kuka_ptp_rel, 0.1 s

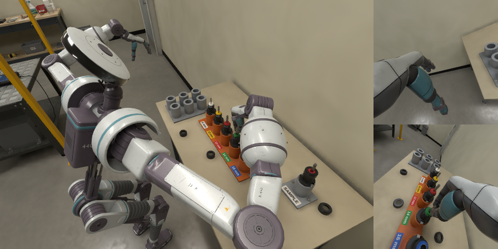R joints 77 82 -38 123 104 -64 -24, 568 -326 205, 1 1 -100, 50 87 1, 1, tips 22 43 153, 24 72 155, 9 56 78. L joints 95 96 -46 110 89 -70 16, 603 587 330, 0 0 -100, -100 0 0, 119, tips 22 14 152, 30 -130 154, 6 -130 154. Torso joints 386. Camera -47 -740 916, 44 59 -68, 74 -66 -10

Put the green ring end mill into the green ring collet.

R: PTP_REL {A1 0.09, A2 -0.01, A3 0.07, A4 -0.01, A5 0.07, A6 -0.13, A7 0.04}
R: GRIP(0.0)
R: SET_thumb({thumb_x -0.5, thumb_y -3.6, thumb_z 1.0})
R: SET_index({index_x -0.5, index_y 3.6, index_z 1.0})
